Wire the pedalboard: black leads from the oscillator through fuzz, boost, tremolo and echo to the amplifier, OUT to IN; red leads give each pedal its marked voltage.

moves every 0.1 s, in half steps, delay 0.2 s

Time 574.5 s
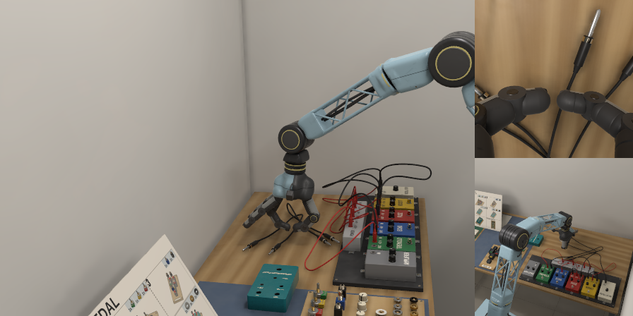C515 R531668649493600502406493532006t500484658i530625657m500513660r470625657e625545599

R479522491500514500500
R488516496
hold
hold
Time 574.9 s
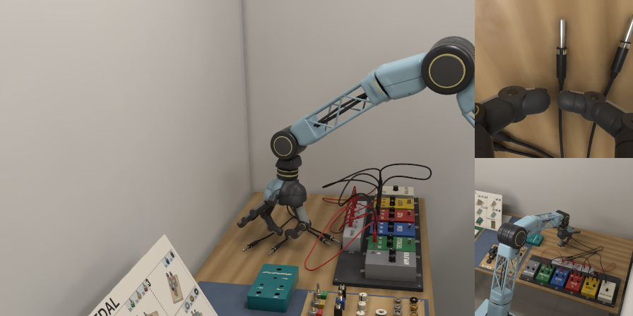C515 R525671647493600504416492554006t500484658i530625657m500513660r470625657e619548595

hold
R500502500
R497504499500498500500
R494506500500496500500
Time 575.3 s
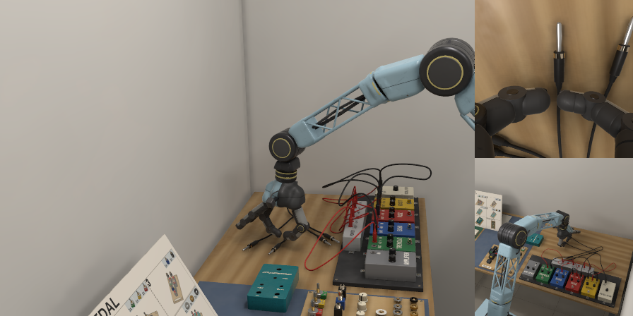C515 R525672647492600504416491554006t500484658i530625657m500513660r470625657e619548595

R492508501502494499500
R492508501502494499500
R491508499500494500500
R492508501501494502500
